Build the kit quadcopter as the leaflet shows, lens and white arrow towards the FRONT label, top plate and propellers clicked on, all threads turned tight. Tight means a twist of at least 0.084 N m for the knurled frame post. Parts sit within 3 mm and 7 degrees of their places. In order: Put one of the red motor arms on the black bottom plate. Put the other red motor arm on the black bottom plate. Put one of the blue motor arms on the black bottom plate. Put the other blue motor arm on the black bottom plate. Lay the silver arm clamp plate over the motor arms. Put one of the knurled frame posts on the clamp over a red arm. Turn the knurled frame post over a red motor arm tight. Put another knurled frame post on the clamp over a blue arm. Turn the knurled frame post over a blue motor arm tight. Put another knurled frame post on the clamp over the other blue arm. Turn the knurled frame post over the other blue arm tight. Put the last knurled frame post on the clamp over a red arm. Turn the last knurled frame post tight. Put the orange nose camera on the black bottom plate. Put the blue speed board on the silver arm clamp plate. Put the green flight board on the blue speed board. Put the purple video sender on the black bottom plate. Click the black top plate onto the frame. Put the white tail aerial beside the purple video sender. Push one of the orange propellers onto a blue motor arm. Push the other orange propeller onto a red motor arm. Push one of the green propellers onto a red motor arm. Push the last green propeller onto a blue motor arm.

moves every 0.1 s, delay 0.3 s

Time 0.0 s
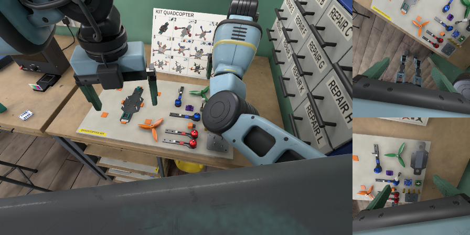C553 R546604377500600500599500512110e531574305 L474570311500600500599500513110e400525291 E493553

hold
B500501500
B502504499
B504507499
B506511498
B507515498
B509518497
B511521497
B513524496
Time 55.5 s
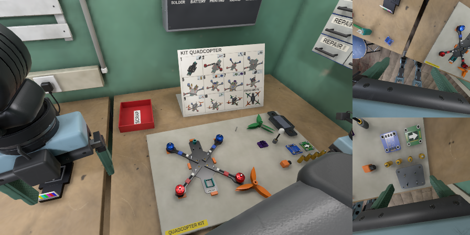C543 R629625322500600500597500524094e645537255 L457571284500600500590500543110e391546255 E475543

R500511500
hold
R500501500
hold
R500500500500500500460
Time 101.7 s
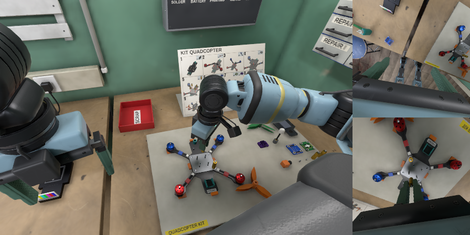C543 R519617336501600500453500412010e595565321 L457571283500600500590500543110e391546255 E475543

hold
hold
hold
R500501500
R500502500
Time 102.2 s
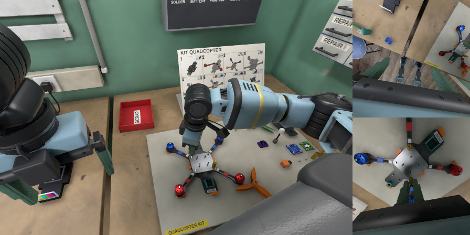C543 R515621336500600500468500405010e591567321 L457571284500600500590500543110e391546255 E475543

R500504499
R500506499
R500506500
R500505500
R500503500
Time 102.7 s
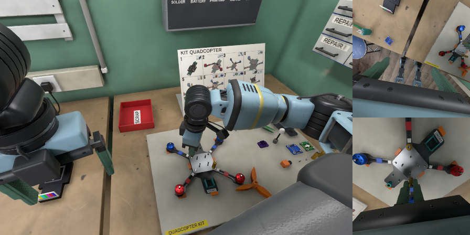C543 R515623336500600500468500405010e591568321 L457571284500600500590500543110e391546255 E475543

hold
hold
R501501500500522500500e500499500
R501501500500545500500
R500501500500554500500
R500501500500555500500
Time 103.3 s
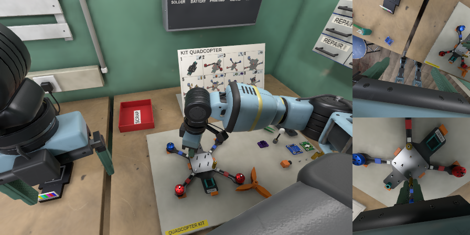C543 R515624336500600500457500410010e591568321 L457571284500600500590500543110e391546255 E475543

R500501500500556500500
R500501500500556500500
R501501500500555500500e501505498
R501501500500555500500
R500501500500556500500
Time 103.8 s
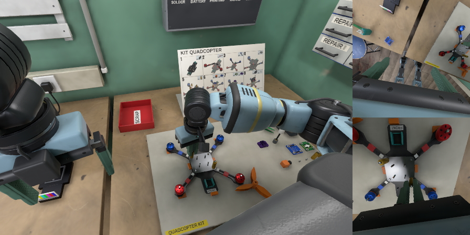C543 R515624336500600500402500479010e590572320 L457571284500600500590500543110e391546255 E475543

R500501500500555500500
R500501500500555500500
R501501500500555500500e500506498
R501501500500555500500
R500501500500555500500
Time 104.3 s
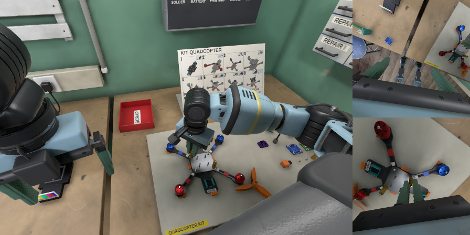C543 R515624336500600500431500573010e590576319 L457571284500600500590500543110e391546255 E475543

R500501500500555500500
R500501500500555500500
R500501500500555500500
R501501500500555500500e499507496
R501501500500555500500
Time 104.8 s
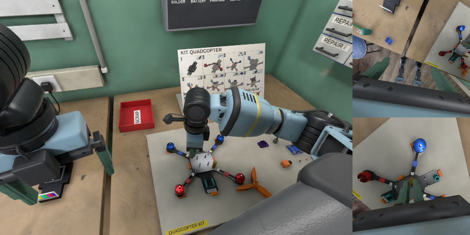C543 R515624336501600500526500597010e589580317 L457571283500600500590500543110e391546255 E475543

R500501500500555500500
R500501500500555500500
R500501500500555500500
R501501500500555500500
R501501500500555500500e497510495
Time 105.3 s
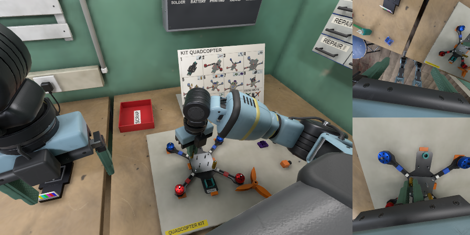C543 R515625336500600500596500528010e588585315 L457571284500600500590500543110e391546255 E475543

R501501500500555500500
R500501500500555500500
R500501500500555499500
R501501500500552500510e494512494
R501501500500533500508
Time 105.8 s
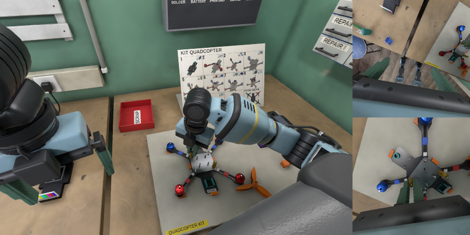C543 R515625336500600500574500433010e585591312 L457571284500600500590500543110e391546255 E475543

R500501500500508500500e503494503
R500501500500477500500e513471515
R500501500500454500500e515463518
R501500501500444500500
R500499500500442500500
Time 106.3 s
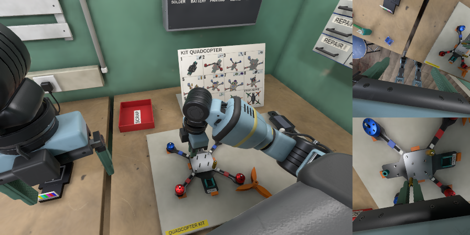C543 R515625336500600500529500404018e586589313 L457571284500600500590500543110e391546255 E475543

R500500500500442500500e503488505
R500499500500442500500
R500499500500442500500
R500500500499441500500
R500500500499441500500
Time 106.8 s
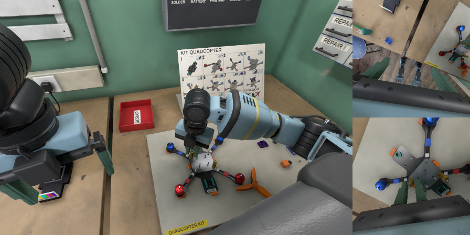C543 R515625336500600501597500476018e589580317 L457571284500600500590500543110e391546255 E475543

R500500500500442500500
R500500500500442500500e502489504
R500500500500442500500
R500500501500442500500
R500500500500442500500
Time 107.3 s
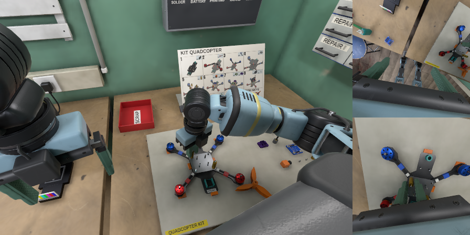C543 R515625336500600500566500575018e590575319 L457571284500600500590500543110e391546255 E475543

R500500500500442500500
R500500500500442500500
R500500500500442500500e501491503
R500500500500442500500
R500499500500442500500
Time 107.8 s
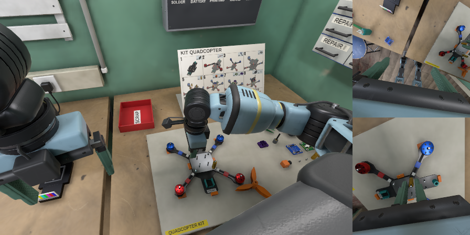C543 R515625336500600500465500594018e590572320 L457571284500600500590500543110e391546255 E475543

R500500500500442500500
R500500500500442500500
R500500500500442500500
R500499500500442500500e500491502
R500500500500442500500
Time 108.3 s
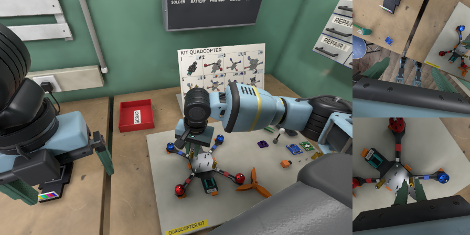C543 R515625336501600500401501513018e591568321 L457571284500600500590500543110e391546255 E475543

R500500500500442500500
R500501500500445500481
R500500500500465500500
hold
hold
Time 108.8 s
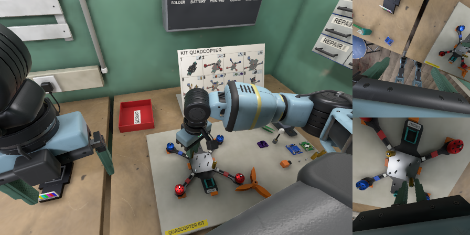C543 R515625336501600500441501419018e591565322 L457571284500600500590500543110e391546255 E475543

hold
hold
R500500500500524500500
R500500500500548500500e500502500
R500500500500557500500
R500500500500558500500
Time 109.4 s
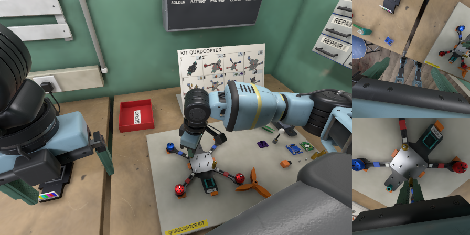C543 R515625336500600500455501411011e591566322 L456571284500600500590500543110e391546255 E475543

R500500500500558500500
R500500500500558500500
R500500500500558500500
R500500500500558500500e500503499
R500500500500558500500
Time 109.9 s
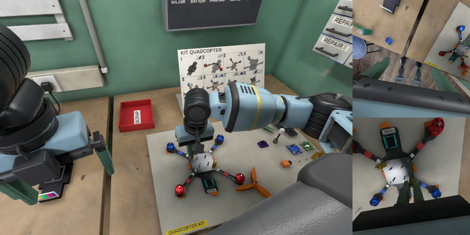C543 R515625336501600500400501495011e591568321 L457571284500600500590500543110e391546255 E475543

R500500500500558500500
R500500500501558500500
R500500500501558500500
R500500500500558500500e500505498
R500500500500558500500
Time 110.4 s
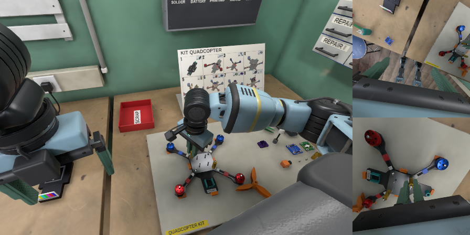C543 R515625336501600500449500586011e590572320 L457571284500600500590500543110e391546255 E475543

R500500500500558500500
R501500500500558500500
R500500500500558500500
R500500500500558500500e499506498
R500500500500558500500
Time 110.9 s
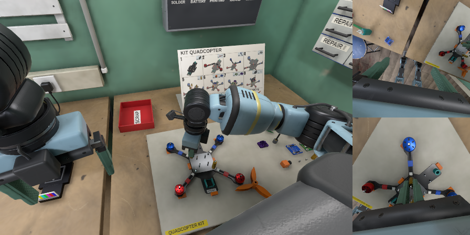C543 R515625336500600500551500586011e590576319 L457571284500600500590500543110e391546255 E475543

R500500500500559500500
R501500500500559500500
R501500500500558500500
R500500500500558500500e498508497
R500500500500558500500
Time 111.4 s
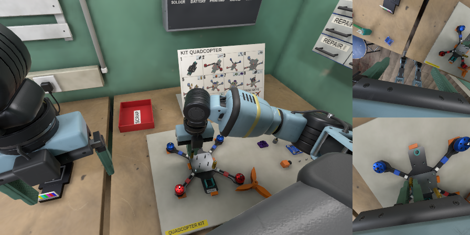C543 R515625336500600500600500495011e589580317 L457571284500600500590500543110e391546255 E475543

R500500500500558500500
R501500500500554499510
R501500500500534499508
hold
R500500500500502500500
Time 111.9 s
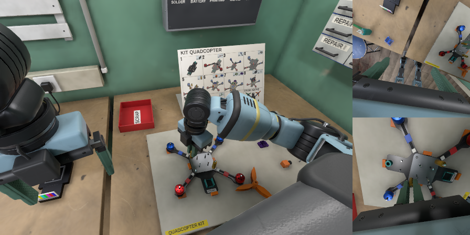C543 R515625336500600500543500410011e587586315 L457571283500600500590500543110e391546255 E475543

R499500500500496500500
R499500500500476500500e503492503
R500500499500454500500
R501500500500444500500
R500500500500442500500
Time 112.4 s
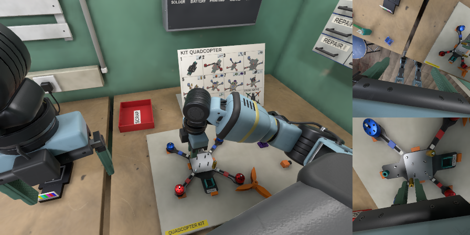C543 R515625336501600500530500405019e587585315 L457571284500600500590500543110e391546255 E475543

R500499500500442500500
R500500500499442500500
R500500500499442500500e503489505
R500500500500442500500
R500500500500442500500
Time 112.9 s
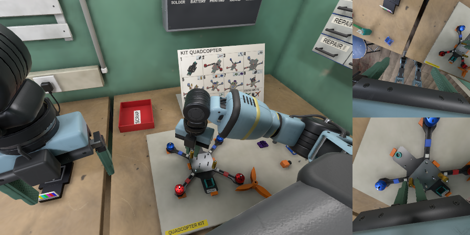C543 R515625336501600501597499477019e589580317 L457571284500600500590500543110e391546255 E475543

R500500500500442500500
R500500500500442500500
R500499500500441500500e501490504
R499500500499441500500
R500500500500442500500
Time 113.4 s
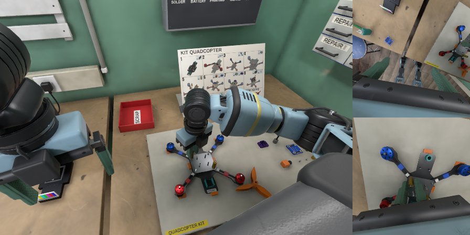C543 R515625336500600500566499575019e590576319 L457571283500600500590500543110e391546255 E475543

R500500500500442500500
R500500500500442500500
R500499500500442500500e500491503
R500500500500442500500
R500500500500442500500
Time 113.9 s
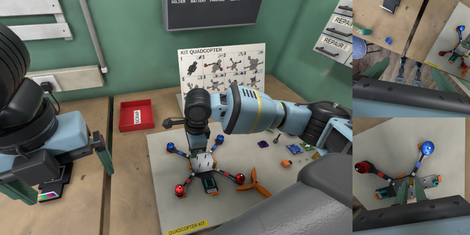C543 R515625336500600500464500593019e591572320 L457571283500600500590500543110e391546255 E475543

R500500500500442500500
R500500500500442500500
R500500500500442500500e500491502
R500500500500442500500
R500499500500442500500
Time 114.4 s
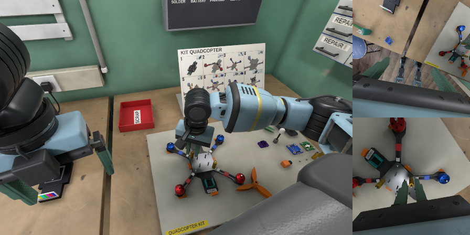C543 R515625336501600500401501513019e591568321 L457571283500600500590500543110e391546255 E475543

R500500500500442500500
R500500501500446500481
R500500500500466500500
R500500500500487500500
hold
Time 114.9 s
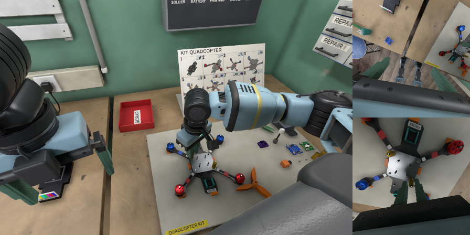C543 R515625336501600500441500419016e591565322 L457571284500600500590500543110e391546255 E475543

hold
hold
R500500500500524500500
R500500500500548500500e500502499
R500500500500558500500
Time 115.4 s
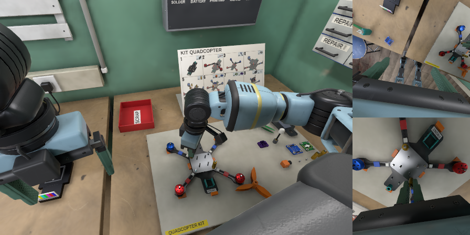C543 R515625336501600500459500409010e591565322 L457571284500600500590500543110e391546255 E475543

R500500500500558500500
R500500500500558500500
R500500500500558500500
R500500500500558500500e500504499
R500500500500558500500
